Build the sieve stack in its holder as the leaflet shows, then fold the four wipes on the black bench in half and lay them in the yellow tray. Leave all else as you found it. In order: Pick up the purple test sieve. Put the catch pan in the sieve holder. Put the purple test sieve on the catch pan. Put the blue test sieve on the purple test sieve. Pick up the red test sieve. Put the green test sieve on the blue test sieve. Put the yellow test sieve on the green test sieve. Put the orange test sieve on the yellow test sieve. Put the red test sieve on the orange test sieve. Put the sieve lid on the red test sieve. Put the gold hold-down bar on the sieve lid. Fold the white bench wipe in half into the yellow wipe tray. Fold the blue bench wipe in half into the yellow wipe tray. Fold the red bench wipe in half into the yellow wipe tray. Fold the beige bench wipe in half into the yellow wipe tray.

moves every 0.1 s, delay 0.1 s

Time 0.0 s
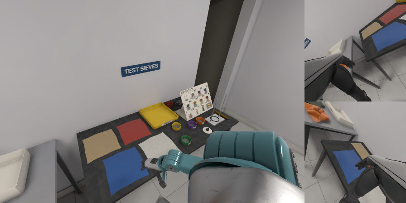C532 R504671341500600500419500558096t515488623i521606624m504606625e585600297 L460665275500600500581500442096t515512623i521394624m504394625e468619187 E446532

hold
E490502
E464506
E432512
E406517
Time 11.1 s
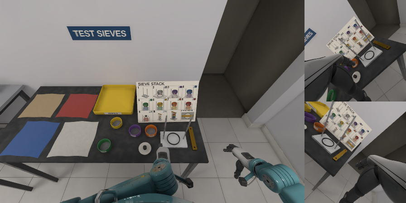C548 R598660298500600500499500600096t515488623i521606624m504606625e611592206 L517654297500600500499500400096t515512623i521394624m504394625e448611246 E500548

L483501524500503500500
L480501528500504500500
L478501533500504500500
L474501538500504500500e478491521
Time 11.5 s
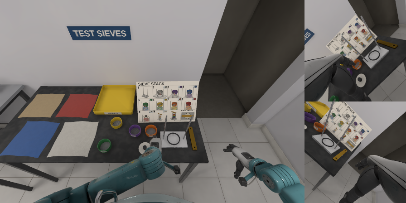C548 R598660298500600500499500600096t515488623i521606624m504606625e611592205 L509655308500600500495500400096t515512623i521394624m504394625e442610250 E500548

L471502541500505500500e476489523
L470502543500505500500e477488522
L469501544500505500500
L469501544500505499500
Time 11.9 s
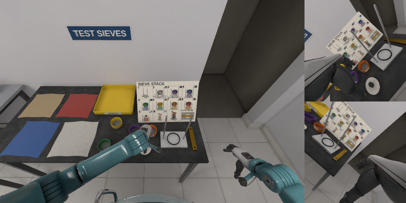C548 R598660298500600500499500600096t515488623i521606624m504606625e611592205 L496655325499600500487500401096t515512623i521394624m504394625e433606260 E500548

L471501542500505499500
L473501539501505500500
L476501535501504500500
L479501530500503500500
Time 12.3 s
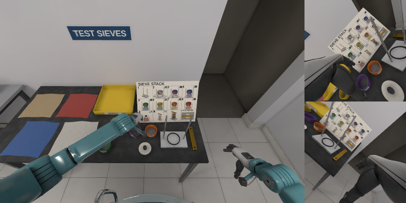C548 R598660298500600500499500600096t515488623i521606624m504606625e611592205 L484656343500600500480500402096t515512623i521394624m504394625e426600268 E500548

L482501526500503500500
L485501522500503500500
L487500518501502500500
L492500510
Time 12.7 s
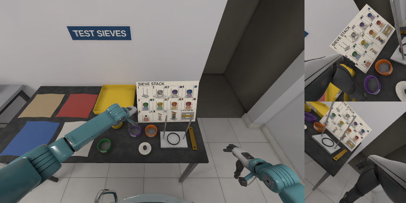C548 R598660298500600500499500600096t515488623i521606624m504606625e611592205 L477656354500600500476500403096t515512623i521394624m504394625e425595274 E500548

L498500503
L500500500500500500500
hold
L500500500
hold
R500499500 L501502500
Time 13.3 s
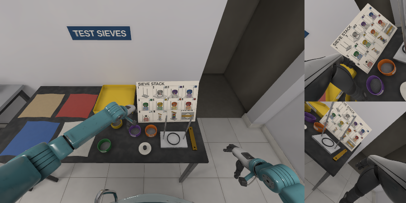C548 R598660298500600500499500600096t515488623i521606624m504606625e611592205 L475656355500600500475500403096t515512623i521394624m504394625e425595275 E500548

Re501503499 L501505500e502507499
Re503506498 L500509500e503513497
Re504508498 L500512500e504518496
Re505508498 L500513500e504519496
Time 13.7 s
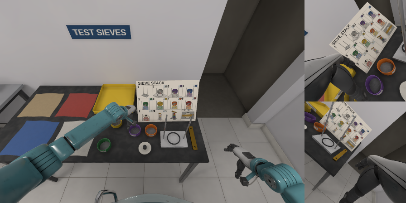C548 R598658298500600500499500600096t515488623i521606624m504606625e612591205 L475657355500600500475500403096t515512623i521394624m504394625e425595275 E500548

Re505510498 L500516499e504522496
R500499500e506512498 L500518500e504523496
Re507512499 L500520500e504525497
Re507512499 L500521500e503525497
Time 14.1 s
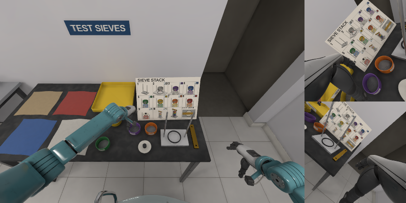C548 R598650297500600500499500600096t515488623i521606624m504606625e614588203 L475657354500600500475500403096t515512623i521394624m504394625e427597272 E500548

Re506513499 L500521500e503525497
Re506513500 L500520500e503525497
Re507512500 L500520500e503525497
Re506511500 L500518500e503523498
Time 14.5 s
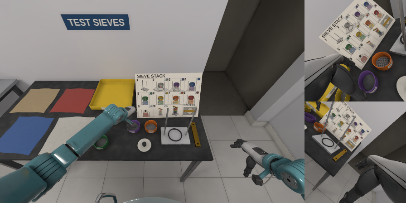C548 R598641296500600500499500600096t515488623i521606624m504606625e617584202 L475657353500600500475500403096t515512623i521394624m504394625e429598270 E500548

R500501500e505510501 L500516500e503521498
Re504509501 L500514500e503518498
Re503507501 L500512500e504515498
L500508500e504511498
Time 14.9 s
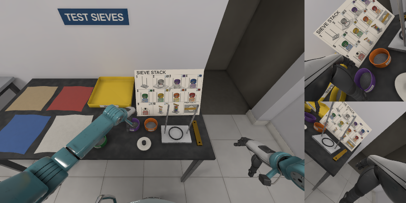C548 R598634294500600500499500600096t515488623i521606624m504606625e619581200 L475656352500600500475500403096t515512623i521394624m504394625e430600267 E500548

R500501500 L500504500e504507498
Le503503498
hold
hold
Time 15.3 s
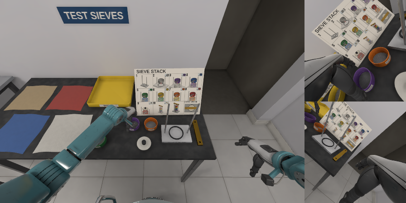C548 R598633294500600500499500600096t515488623i521606624m504606625e620581200 L475656351500600500475500403096t515512623i521394624m504394625e431602266 E500548

hold
L500503504
L500506507
L500510508
L501513508500501500500
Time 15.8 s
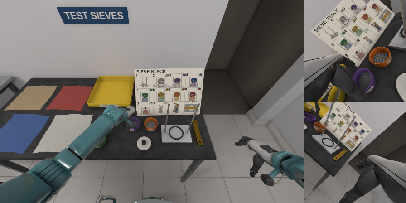C548 R598633294500600500499500600096t515488623i521606624m504606625e620581200 L475657353500600500475500403096t515512623i521394624m504394625e432602267 E500548

L501516505
L500516503
L500514501
L500511500
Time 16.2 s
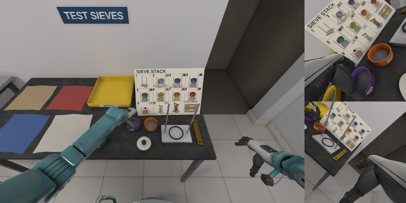C548 R598633294500600500499500600096t515488623i521606624m504606625e620581200 L475664355500600500475500403096t515512623i521394624m504394625e435601269 E500548

L500507500
hold
hold
hold
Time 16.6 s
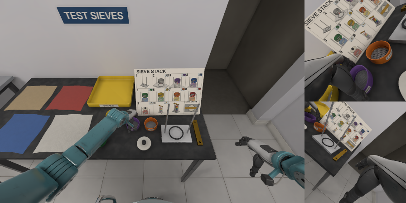C548 R598633294500600500499500600096t515488623i521606624m504606625e620581200 L476667355500600500474500403096t515512623i521394624m504394625e437601270 E500548

L499500500500499500500t500496501i500505501m500505500
hold
Li500505501m500505500
Lt500494500i500505500m500505500
Lt500494500i500505500m500505500
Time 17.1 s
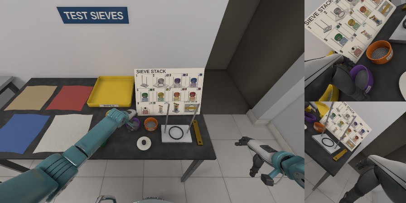C548 R598633294500600500499500600096t515488623i521606624m504606625e620581200 L475667356500600500475500403094t515508624i521400625m504399625e437601270 E500548

Lt500495500i500504500m500505500
Lt500495500i500504500m500505500
Lt500494500i500505500m500505500
Lt500494500m500505500
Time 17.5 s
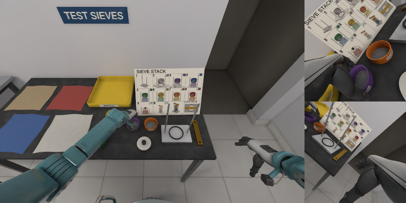C548 R598633294500600500499500600096t515488623i521606624m504606625e620581200 L475667355500600500475500403081t515501624i521406626m504405625e437601270 E500548

Lt500498500i500499500m500505500
Lt499500500i500499500m500501500
Lt500491501i500505501m500502500
L500498500t500483501i500510501m500504500
L500492500t501478500i500513501m500506500
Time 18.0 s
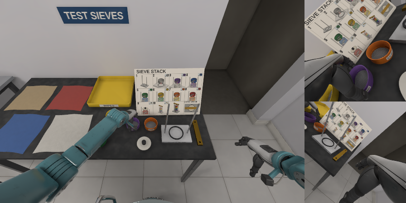C548 R598633294500600500499500600096t515488623i521606624m504606625e620581200 L475667355500600500475500403076t515499624i521407626m504408625e437601270 E500548

L500484499i499513500m500507499
L500479499t501481499
L500478498
L500478497500501500500m500507500
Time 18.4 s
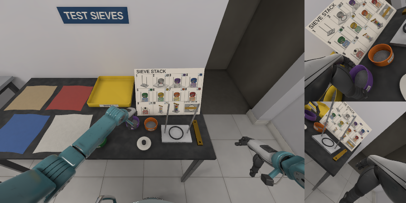C548 R598633294500600500499500600096t515488623i521606624m504606625e620581200 L475661355500600500475500403073t515496625i521408626m504409625e435601269 E500548

L499478494500502500500
L497477487500503500500
L494476478499504500500
L492476468499505500500
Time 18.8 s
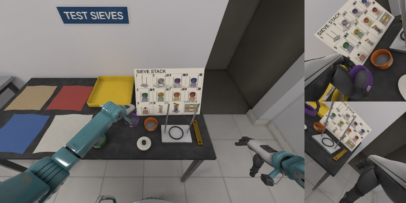C548 R598633294500600500499500600096t515488623i521606624m504606625e620581200 L475651352500600501473501404073t515497624i521409626m504409625e430601267 E500548

L490478461500505500500
L489481457500506500500
L489485456499506500500
L489488458499507500500
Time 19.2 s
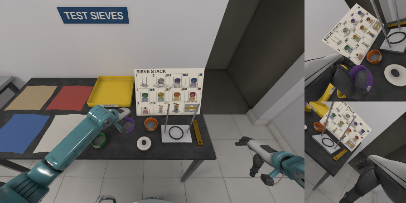C548 R598633294500600500499500600096t515488623i521606624m504606625e620581200 L471641336500600501465501406073t515497624i521409626m504409625e418603256 E500548

L490490460499508500500
L490492462499508500500
L491494465499507500500
L491496468499507500500
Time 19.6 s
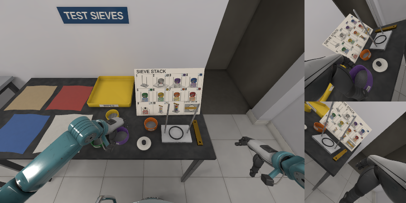C548 R598633294500600500499500600096t515488623i521606624m504606625e620581200 L466637319500600501455500410073t515497624i521409626m504409625e407601245 E500548

L492497471499506500500
L493498474500505500500
L494498477500504500500
L495499479499504500500
